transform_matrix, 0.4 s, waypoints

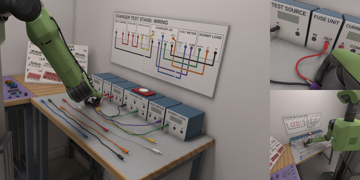R 473 -429 1, 33 13 -94, 47 -88 4, 9, tips 17 30 107, 18 64 108, 6 43 74, -10 41 66. Base. Camera -843 -336 536, 92 -25 -31, -22 -97 11
matrix: 0.817 0.474 0.328 0.473 0.457 -0.880 0.132 -0.429 0.351 0.042 -0.935 0.001; gripper: 0.009; thumb: 0.017 0.030 0.107; index: 0.018 0.064 0.108; middle: 0.006 0.043 0.074; ring: -0.010 0.041 0.066
base: 0.000 0.000 0.000

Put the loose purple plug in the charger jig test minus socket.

matrix: 0.863 0.391 0.320 0.422 0.388 -0.919 0.075 -0.454 0.323 0.060 -0.944 0.034; gripper: 0.008; thumb: 0.017 0.032 0.106; index: 0.018 0.063 0.108; middle: 0.006 0.044 0.074
